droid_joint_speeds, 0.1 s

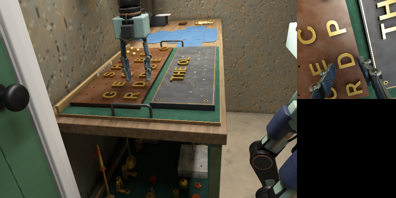R joints 13 46 32 92 -29 51 -60, 566 84 921, 0 0 -100, -100 1 0, 55. Torso joints 396. Base. Camera 327 777 1202, 26 -85 -46, -96 -24 -9

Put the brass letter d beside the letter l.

[-0.01, 0.02, -0.01, -0.02, -0.01, 0.00, 0.00, 0.60, 0.000, 0.000, 0.000, 0.00]
